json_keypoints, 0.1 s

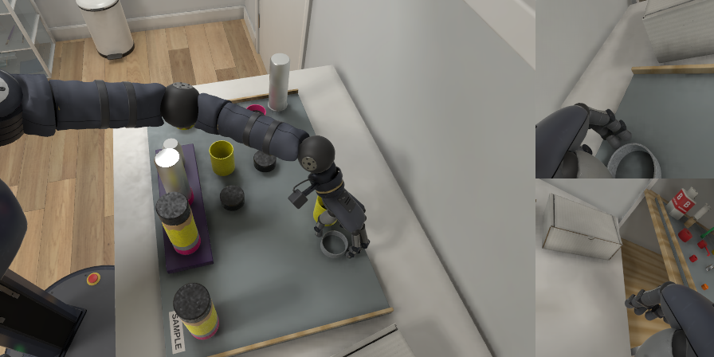R 465 -197 253, 0 0 -100, 100 0 0, 96, tips 15 -12 123, 21 106 124, 4 106 125, -13 107 122, -28 104 102. L 694 268 38, -6 -16 -98, -94 34 0, 64, tips 15 -7 124, 24 -86 126, 6 -86 125, -10 -40 66, -21 -40 59. Base. Camera 604 -95 772, -11 56 -83, 98 22 2
{"right": {"points": [465.0, -197.2, 373.2, 406.9, -197.1, 253.2, 522.9, -197.2, 253.1], "thumb": [14.9, -12.0, 123.1], "index": [21.1, 105.6, 124.2], "middle": [3.9, 106.3, 125.3], "ring": [-12.5, 106.7, 121.6], "little": [-28.2, 104.3, 102.2]}, "left": {"points": [701.9, 287.1, 156.1, 655.1, 281.9, 38.0, 733.7, 253.2, 37.8], "thumb": [15.1, -7.4, 124.4], "index": [24.1, -86.2, 125.7], "middle": [6.3, -85.9, 125.4], "ring": [-9.7, -40.1, 65.7], "little": [-21.1, -39.6, 59.1]}, "base": [0.0, 0.0, 0.000]}

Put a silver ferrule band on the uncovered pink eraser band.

{"right": {"points": [464.8, -197.2, 373.2, 406.8, -197.1, 253.3, 522.8, -197.3, 253.2]}, "left": {"points": [701.9, 287.1, 148.4, 660.2, 280.1, 30.3, 729.2, 254.9, 30.2], "thumb": [15.1, -12.3, 124.4], "index": [24.1, -79.1, 125.7], "middle": [6.3, -81.0, 125.4], "ring": [-9.8, -40.0, 65.3], "little": [-21.8, -39.7, 58.7]}, "base": [-0.1, 0.0, 0.000]}
